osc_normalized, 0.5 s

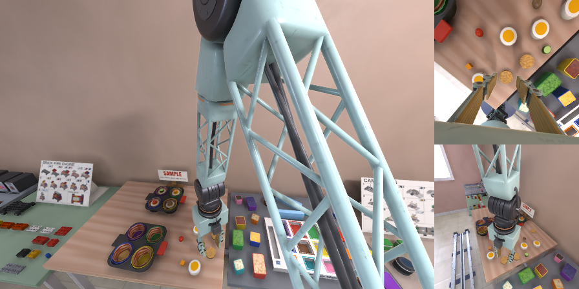R 450 294 907, 0 0 -100, 58 -81 0, 60. Base. Camera 71 221 1597, 89 11 -44, 12 -99 0

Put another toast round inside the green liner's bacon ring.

[-0.001, 0.000, -0.155, 0.000, 0.000, 0.000, 0.32, 0.000, 0.000, 0.000]
